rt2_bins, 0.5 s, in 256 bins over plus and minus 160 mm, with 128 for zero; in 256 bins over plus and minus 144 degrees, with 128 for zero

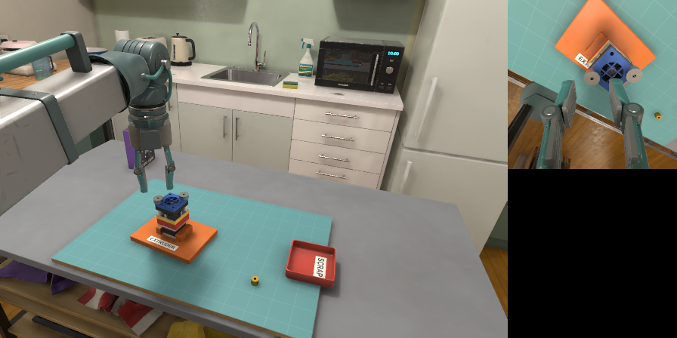R 707 46 951, 0 0 -100, 58 -81 0, 36. Camera 258 -292 1271, 85 26 -47, 31 -95 4

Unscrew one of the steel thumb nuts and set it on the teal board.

0 127 128 107 128 128 113 160
